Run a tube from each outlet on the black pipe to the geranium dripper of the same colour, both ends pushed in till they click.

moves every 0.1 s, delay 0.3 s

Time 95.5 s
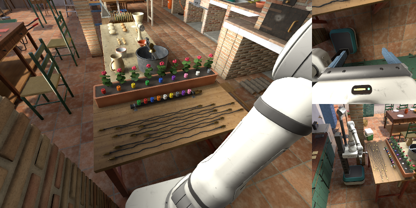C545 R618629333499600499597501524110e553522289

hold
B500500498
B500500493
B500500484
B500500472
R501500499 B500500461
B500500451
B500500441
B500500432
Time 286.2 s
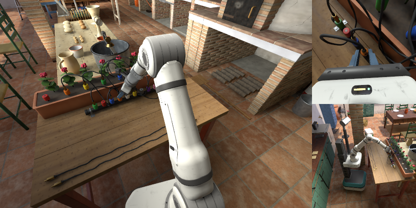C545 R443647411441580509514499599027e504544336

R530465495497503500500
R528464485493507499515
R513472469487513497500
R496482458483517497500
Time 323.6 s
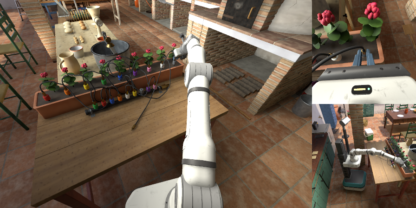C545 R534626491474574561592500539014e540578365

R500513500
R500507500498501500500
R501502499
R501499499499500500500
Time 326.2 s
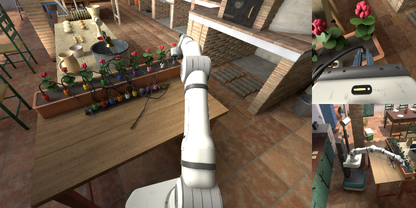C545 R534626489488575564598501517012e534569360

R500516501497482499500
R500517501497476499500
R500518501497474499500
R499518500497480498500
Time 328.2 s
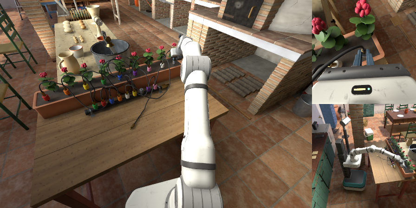C545 R534627489488575565599501517012e534569360

hold
R500499499500500500515
hold
hold
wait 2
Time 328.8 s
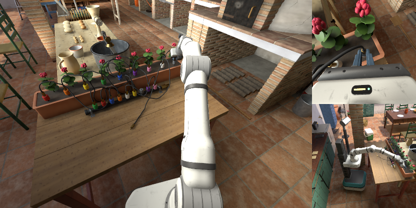C545 R534627489488575565599501517017e534569360

hold
R501496497
R502488491
R504478480499500500500
R506471468
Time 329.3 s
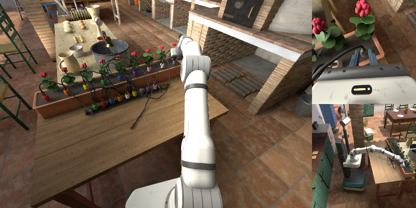C545 R534627489488575565599501517027e534569360

R505469457495501501516
R502471447488503502500
R494479442482505502500
R483489440478506503500
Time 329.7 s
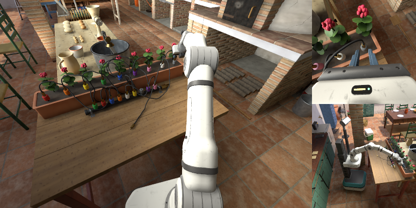C545 R535617479488576564599501517027e535558353

R472497439477506503500
R466501440476506503500
R463504442476506503500
R461506444476506503500
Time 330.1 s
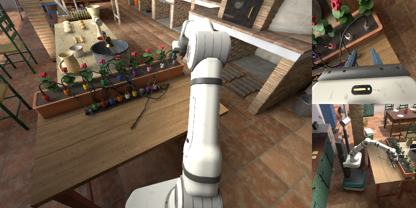C545 R531609455489589544599508509043e533543339

R460508444475506503500
R459508443475506503500
R459508444476506503500
R459508444476506504500
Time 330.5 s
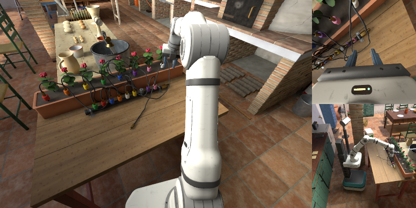C545 R516611431488598513599513496043e527537332

R458508445476506504500
R458508445475506503500
R459509445475506503500
R460511445476506503500
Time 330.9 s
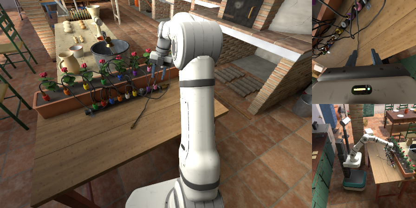C545 R499614407483597481597514483043e522535329

R461515447476506504500
R461521449476506504500
R467531457477506503500
R474542467478506503500
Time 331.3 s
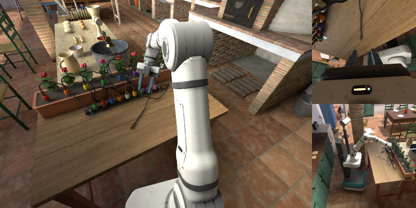C545 R482618384476584452595510470043e516535328

R484550480481505503500
R493551492487504502500
R499543498493502501500
R500530500
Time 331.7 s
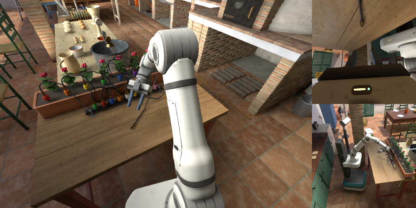C545 R470632367468564430592502460043e511540334

R500518500
hold
hold
hold
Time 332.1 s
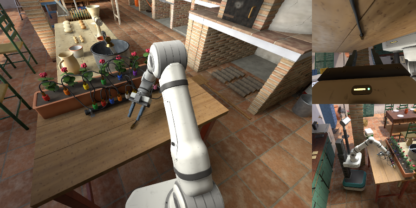C545 R469648366465557425591500458043e508551344

hold
hold
R498509498500500500484
R496519495
R495524495
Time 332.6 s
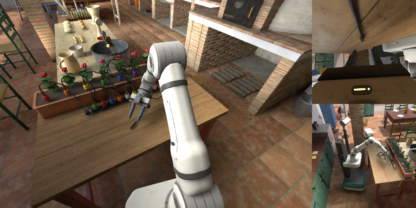C545 R469649366466557425591500458043e508552345

R496523496501500500500
R499518497
R500511499501500500473
R500505500
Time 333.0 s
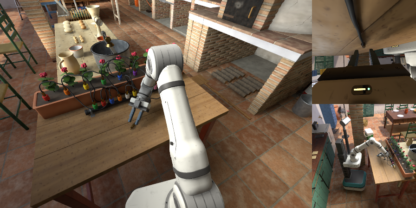C545 R468657365466557425591500458028e506555347

hold
hold
R499500500
R499491500
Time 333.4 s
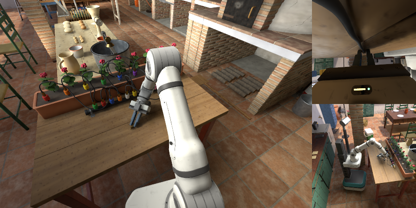C545 R468661364466557426591500458014e505558349

R499479500502499500500
R501467499509495501500
R501461500516491503500
R502461504520488504500
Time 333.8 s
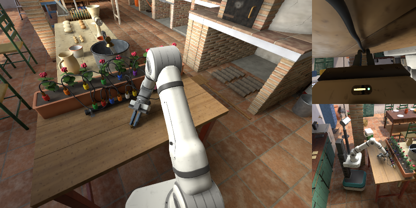C545 R467658364466558426591500458013e506557348

R504464509522486504500
R506470517523486504500
R508474524523486504500
R510480530523486504500
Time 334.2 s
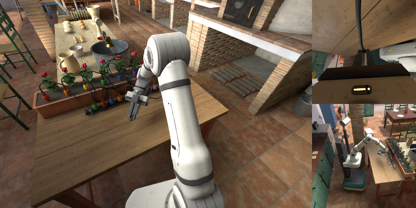C545 R468643365472573437595513473013e507543336

R511484533523487504500
R511487534523487504500
R511490535523487503500
R512492536524487503500
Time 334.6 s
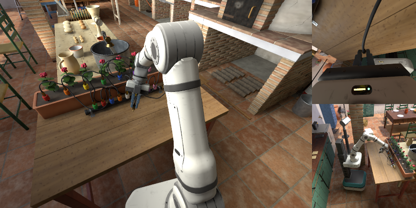C545 R472633376478589460597524499013e510534325

R512494536524486504500
R512495536523486504500
R511496537523487504500
R509499538524487504500
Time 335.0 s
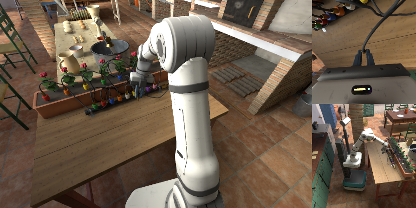C545 R477629391477597487593525526013e513531320

R507501537524487504500
R504505537523487504500
R500510537523487504500
R495517536520488504500
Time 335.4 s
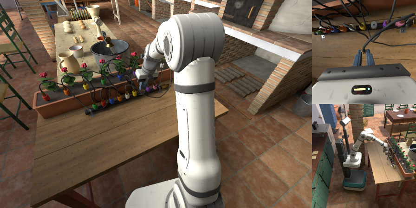C545 R480629407471595515584518552013e517529319

R490522534517490503500
R489521526510494501500
R490517516
R493509506
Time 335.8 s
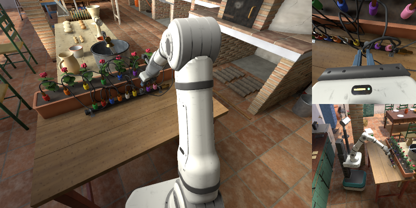C545 R479634422461585536572504569013e518532324

hold
R500500499
hold
hold
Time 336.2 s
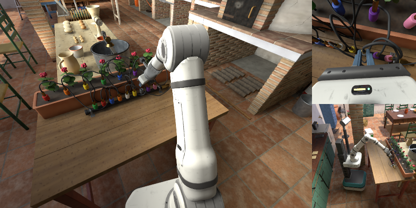C545 R476640428459582539569500572013e516537331

R500500500
hold
hold
hold
R501504499501500502500
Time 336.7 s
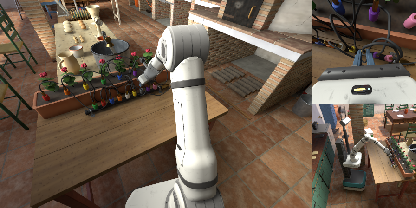C545 R476640428459582539569500572013e516537331

R502507498502500503500
R501507499
R498505501
R497503502
R498502502
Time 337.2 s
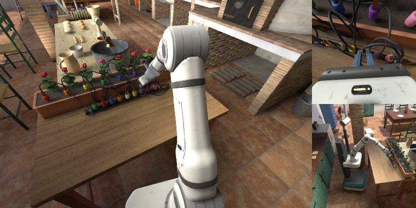C545 R476641428457581540569501572013e516538332

R499502501
R499503501
R499505501
R499508501500500499500
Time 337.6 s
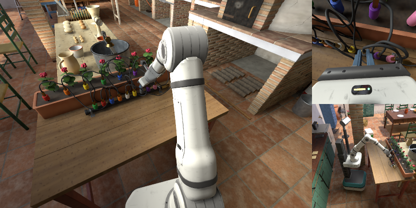C545 R476643428457581541569501572013e516539333

R499511501499500499500
R499514501499499499500
R499515501499493499500
R499516501498486498500
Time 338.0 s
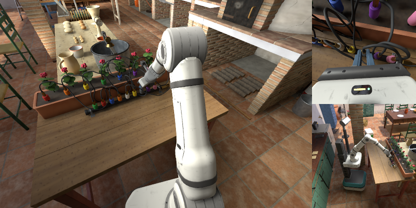C545 R475644429457580541569500572013e515539334

R499517501498478498500
R500518501498473498500
R500518500498478497500
R500518500498489497500
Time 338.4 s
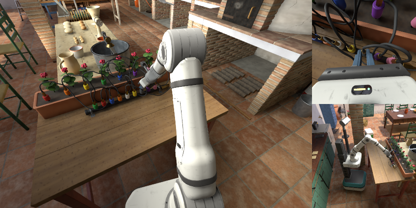C545 R475645429453580537562500579013e516541337

R500518500499505497500
R500520500498518498500
R500519500498525498500
R500518500497524498500
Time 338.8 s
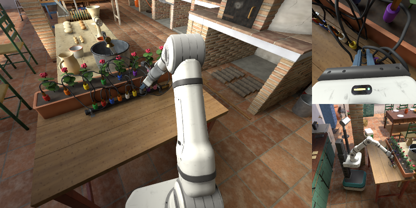C545 R475646429445580522537500593013e518546342

R499516500498518498500
R499516500498511498500
R499511500499505499500
R500505500
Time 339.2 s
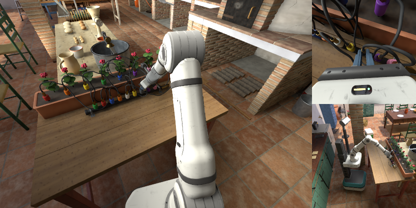C545 R475647430453580537562500578012e516542338

R500501500
R500498500500500500500
R500497500
hold
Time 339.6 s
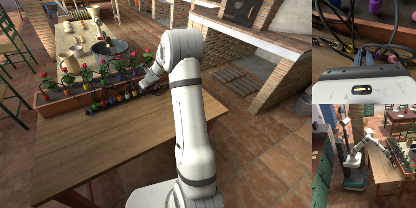C545 R475647429457581541569500572012e515541335

hold
hold
hold
R500498500501500500510
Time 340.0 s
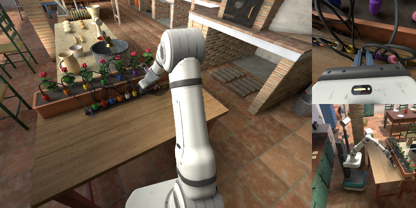C545 R476647428457581541570500572012e515540335

R500499500501500501506
R500496500
R501494499500500500484
hold
R500497500
hold
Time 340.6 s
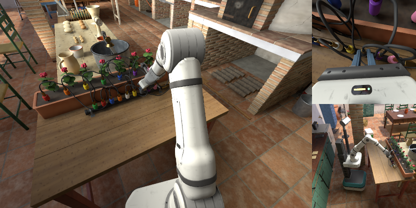C545 R475646429457580541570500572018e515540335

R500498500
R500501500500500500500
R500505500
R500509500499498499500
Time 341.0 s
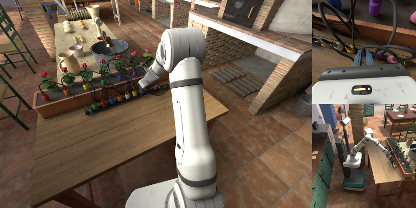C545 R476646428457581541570500572012e515540334

R499513501498494499500
R499516501498487498500
R499518501498482498500
R499518501499483498500
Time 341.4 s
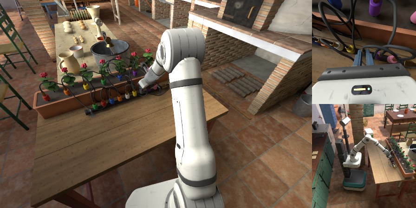C545 R475646429457581541569500573012e515540335

R499519500499488498500
R499518500498501498500
R499518501497513498500
R499517501498519498500
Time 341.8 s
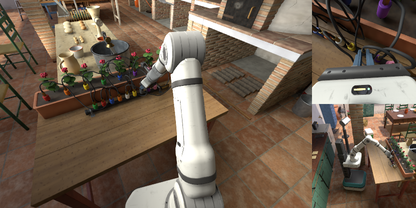C545 R475646429449581530552500586012e517543340

R499516501498519498500
R499511500498513498500
R500506500498505499500
R500502500499501500500
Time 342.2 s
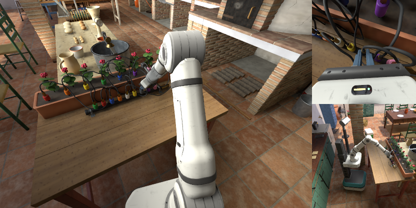C545 R475647430453580537561500579012e516542338

R500498500
R500497500500501500500
hold
hold
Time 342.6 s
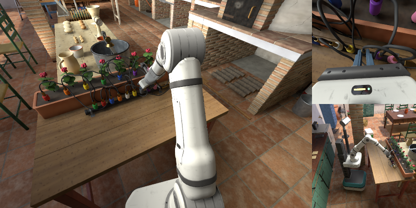C545 R476647428457581541569500572012e515540335

hold
hold
R500497500500500501515
hold
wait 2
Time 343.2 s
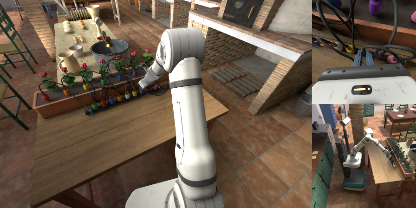C545 R476647428458581541570500572012e515540334

hold
hold
hold
hold
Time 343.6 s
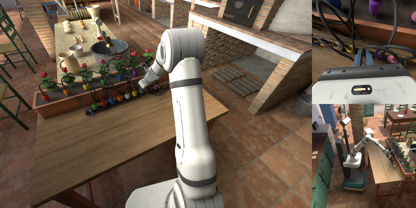C545 R476646428457581541570501572014e515540334

R503497497
R507488493
R515477486
R523469477500502499500
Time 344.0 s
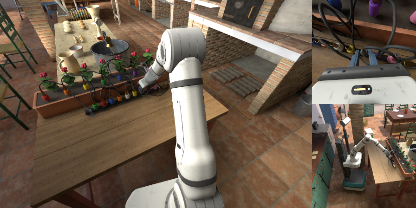C545 R476646428457581541570501572027e515540334

R529465467498504498500
R529464458497506498500
R525466452496507497533
R517467446496508496500
